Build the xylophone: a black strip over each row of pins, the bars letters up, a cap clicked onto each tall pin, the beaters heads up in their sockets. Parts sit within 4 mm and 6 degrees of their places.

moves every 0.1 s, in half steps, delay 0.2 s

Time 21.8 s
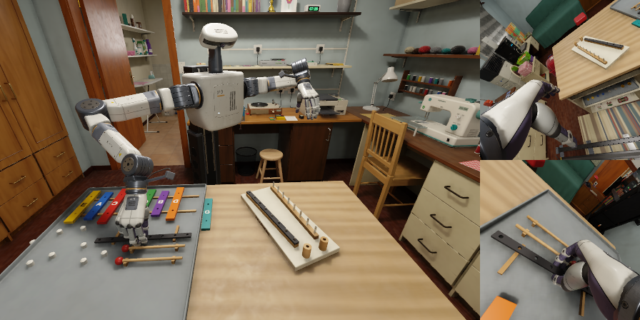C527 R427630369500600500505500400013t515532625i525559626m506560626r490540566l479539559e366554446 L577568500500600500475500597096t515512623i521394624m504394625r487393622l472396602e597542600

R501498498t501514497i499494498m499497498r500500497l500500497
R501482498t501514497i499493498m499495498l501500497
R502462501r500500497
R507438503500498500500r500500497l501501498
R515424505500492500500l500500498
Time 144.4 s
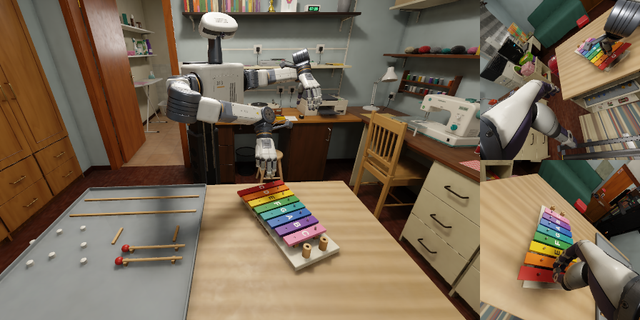C527 R532609430500600500507500400006t515536624i524557626m506557625r490543556l478542551e459539414 L577558501500600500473500596096t515512623i521394624m504394625r487393622l472396602e596532601

R504522502
R500510500
hold
hold
hold
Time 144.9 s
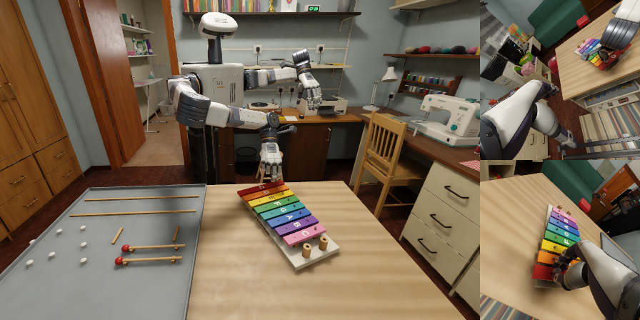C527 R536615432500600500507500400006t515536624i524557626m506557625r490543556l478542551e466543417 L577558501500600500473500596096t515512623i521394624m504394625r487393622l472396602e596532601

R500500500
R499502502
R501504503
R501506503i499492497
R502508501
R500510500
R500510500
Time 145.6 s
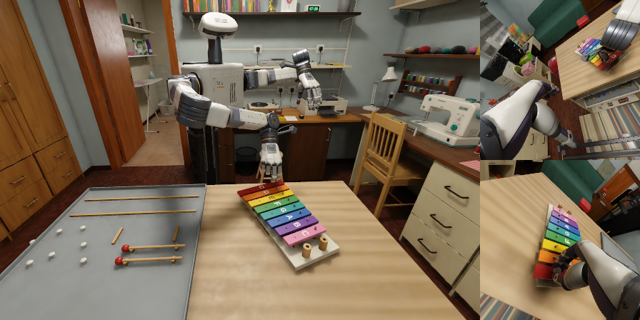C527 R536616433500600500507500400006t515536624i524557626m506557625r490543556l478542551e466543417 L577558501500600500473500596096t515512623i521394624m504394625r487393622l472396602e596532601

R500510500
R500510500
R500510500
R500508500
hold
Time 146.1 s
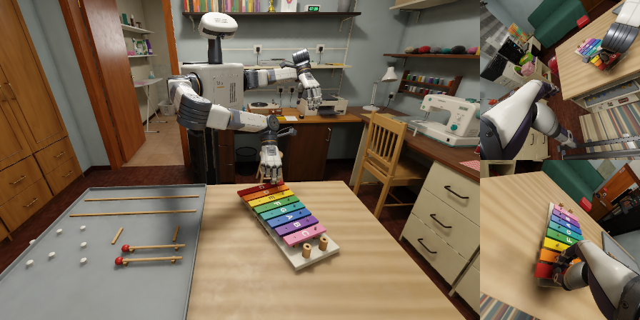C527 R536618433500600500507500400006t514535624i524556626m506557625r490543556l478542551e466545417 L577558501500600500473500596096t515512623i521394624m504394625r487393622l472396602e596532601

hold
Rt501509497i498495498m500496498
Rt500503499i499498499m500499499
Rt500499500i500501500m500501500
Rt500497500i501503500m500503500
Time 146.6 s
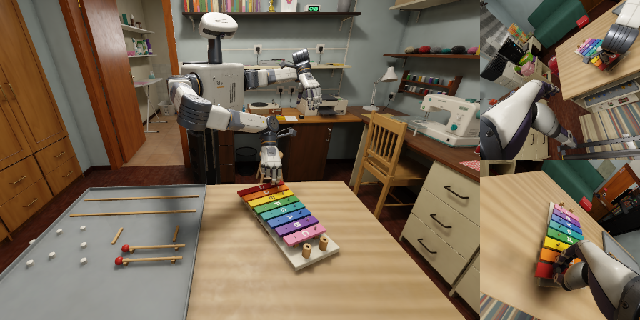C527 R536619433500600500507500400006t514535624i524556626m506557625r490543556l478542551e466545417 L577558501500600500473500596096t515512623i521394624m504394625r487393622l472396602e596532601

Rt500495500i500505500m500505500
Ri500504500
Rt500498500i500504500r500499502l500499501
Rt501500500i500502500r500497503l501497503
R500498500r500498506l500499504
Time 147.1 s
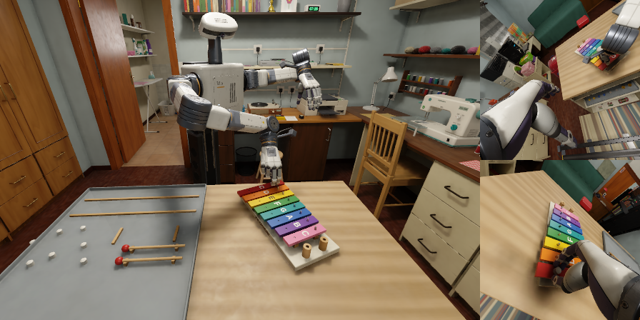C527 R536619433500600500507500400017t514530624i524562626m506563625r490542556l478542551e466545417 L577558501500600500473500596096t515512623i521394624m504394625r487393622l472396602e596532601

R500488500r500499504l500499503
R500476500t500505500i500494500m500495500r500500507l501499506
R499474497t500505500l501499505e496482498
R500478496t500505500i499494500m500495500e495482497 Le500502500
R500488496t500504500i499494500m500495500e496490498
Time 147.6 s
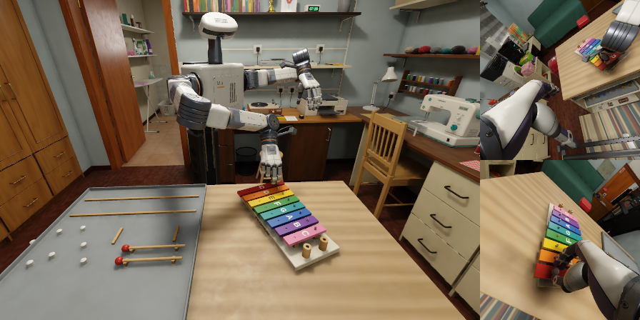C527 R536615433500600500507500400010t515534624i524559626m506559625r490540565l479539558e466543417 L577558501500600500473500596096t515512623i521394624m504394625r487393622l472396602e596532601

R499496497t500504500i500494500m500495500e497496496
R501500498501500498500t500504500i500494499m500495500 Le500500500
R500508500t500505500m500495500
R500510500t500505500
R500520500t500503499i500498500m500498499
